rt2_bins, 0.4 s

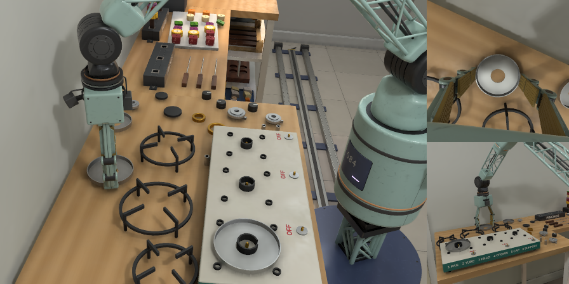R 889 -17 23, 0 0 -100, -12 -99 0, 113. Base. Camera 972 871 743, -30 -75 -59, -94 32 7

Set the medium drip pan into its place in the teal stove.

0 127 128 142 128 128 128 101 128 128 128
